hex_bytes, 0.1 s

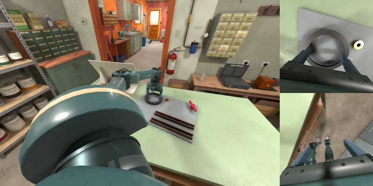R 389 310 -80, 0 100 0, 46 0 -89, 110. L 111 496 648, 0 100 0, 87 0 -49, 95. Base. Head 63 35. Camera 1388, 0 58 81, 100 0 0

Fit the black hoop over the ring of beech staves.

8008008008008008000007D17C576D80080080017C800800800800800
